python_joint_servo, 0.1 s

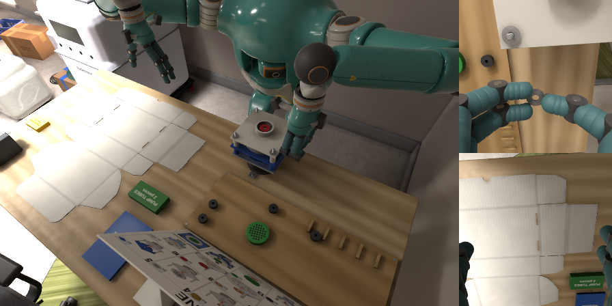R joints 116 77 -43 114 112 -115 -19, 438 -220 957, 0 0 -100, 0 100 0, 126, tips 0 -75 146, 12 74 147, -12 74 147. L joints 124 90 -70 118 109 -97 52, 451 263 889, 0 1 -100, -99 12 0, 7, tips 0 14 129, 12 -11 131, -12 -10 131. Torso joints 293. Base. Camera 882 392 1406, -51 -40 -77, -55 83 -7
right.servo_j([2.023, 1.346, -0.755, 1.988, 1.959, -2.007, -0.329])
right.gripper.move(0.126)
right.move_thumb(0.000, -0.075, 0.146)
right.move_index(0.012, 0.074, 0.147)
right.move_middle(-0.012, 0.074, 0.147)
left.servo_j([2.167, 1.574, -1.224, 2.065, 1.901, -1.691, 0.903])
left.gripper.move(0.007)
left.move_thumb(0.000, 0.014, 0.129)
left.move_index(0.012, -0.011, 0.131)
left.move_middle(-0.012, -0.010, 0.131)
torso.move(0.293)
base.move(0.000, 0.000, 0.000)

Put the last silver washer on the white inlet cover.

right.servo_j([2.022, 1.346, -0.755, 1.989, 1.959, -2.005, -0.329])
left.servo_j([2.253, 1.502, -1.244, 2.137, 1.962, -1.678, 1.106])
left.gripper.move(0.000)
left.move_thumb(0.000, 0.011, 0.127)
left.move_index(0.012, -0.008, 0.129)
left.move_middle(-0.012, -0.007, 0.130)
